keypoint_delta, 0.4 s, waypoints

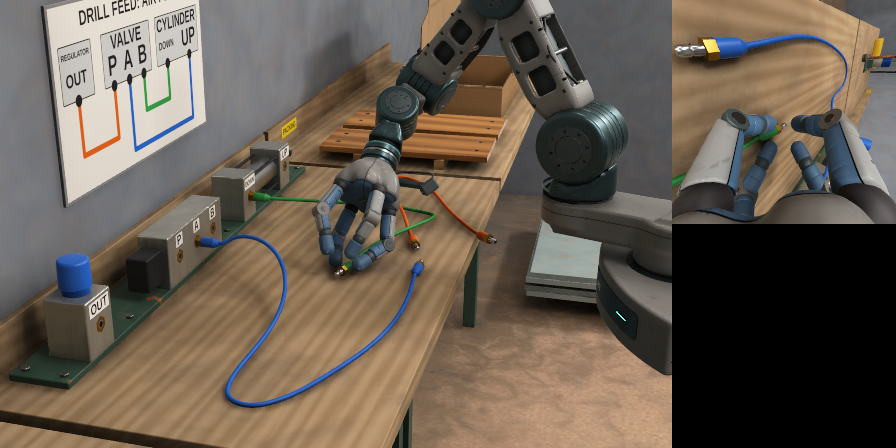R 8 551 1347, -33 65 -68, -84 -54 -10, 34, tips 0 -26 158, 26 0 157, 0 27 158, -26 0 157. Base. Camera 1445, 0 35 94, 100 1 0

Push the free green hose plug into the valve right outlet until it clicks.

R500505499504504503497499501t500500500i500500500m500500500r499500500 B500500500
